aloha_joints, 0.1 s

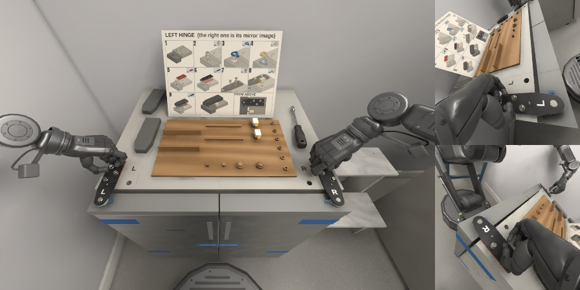R joints 98 68 -101 94 125 -78 -89, 415 -317 9, 1 -4 -100, -32 95 -4, 6, tips 17 32 107, 18 62 108, 6 43 74, -10 40 66, -21 39 60. L joints 104 81 -107 109 114 -50 -45, 422 319 16, 0 -2 -100, -47 88 -2, 7, tips 19 -31 106, 18 -63 108, 6 -43 71, -10 -40 62, -22 -40 56. Torso joints 224. Base. Head 0 43. Camera 128 0 467, 65 0 -76, 0 -100 0
[1.810, 1.410, -1.875, 1.900, 1.996, -0.881, -0.792, 0.07, 0.019, -0.031, 0.106, 0.018, -0.063, 0.108, 0.006, -0.043, 0.071, -0.010, -0.040, 0.062, -0.022, -0.040, 0.056, 1.707, 1.180, -1.765, 1.645, 2.180, -1.357, -1.551, 0.06, 0.017, 0.032, 0.107, 0.018, 0.062, 0.108, 0.006, 0.043, 0.074, -0.010, 0.040, 0.066, -0.021, 0.039, 0.060, 0.224, 0.000, 0.000, 0.000, 0.001, 0.751]

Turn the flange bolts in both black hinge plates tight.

[1.811, 1.484, -1.882, 2.021, 1.696, -0.738, -0.306, 0.07, 0.018, -0.031, 0.106, 0.017, -0.063, 0.109, 0.006, -0.043, 0.073, -0.010, -0.040, 0.064, -0.022, -0.040, 0.058, 1.705, 1.180, -1.765, 1.645, 2.182, -1.356, -1.552, 0.07, 0.018, 0.032, 0.107, 0.018, 0.062, 0.108, 0.006, 0.044, 0.073, -0.010, 0.041, 0.066, -0.021, 0.040, 0.059, 0.224, 0.000, 0.000, 0.000, 0.001, 0.751]
